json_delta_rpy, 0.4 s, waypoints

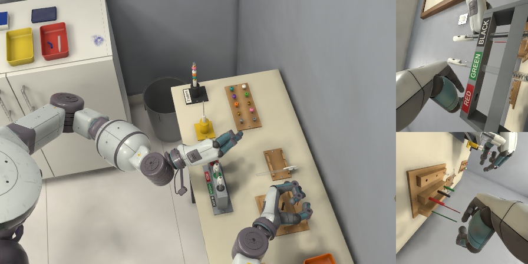R 904 -109 936, 98 -7 -19, 7 100 1, 4, tips 24 41 133, 27 76 135, 9 54 93. L 794 165 934, 92 36 -15, -34 54 -77, 6, tips 21 -39 153, 24 -77 155, 9 -54 93. Base. Camera 416 -693 2241, 17 56 -81, 94 -34 -3

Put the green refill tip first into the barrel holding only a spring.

{"right": {"position": {"x": -0.7, "y": 1.4, "z": -21.9}, "thumb": {"thumb_x": -0.4, "thumb_y": -0.7, "thumb_z": 0.0}, "index": {"index_x": 0.0, "index_y": 0.1, "index_z": -0.1}, "middle": {"middle_x": 0.0, "middle_y": 0.0, "middle_z": 0.1}}, "left": {"position": {"x": 0.0, "y": 0.1, "z": 0.0}, "grip": 0.06, "thumb": {"thumb_x": 0.2, "thumb_y": -0.3, "thumb_z": 0.0}, "middle": {"middle_x": 0.0, "middle_y": 0.0, "middle_z": 0.1}}, "base": {"forward": 0.1, "left": 0.0, "turn_left": 0.0}}
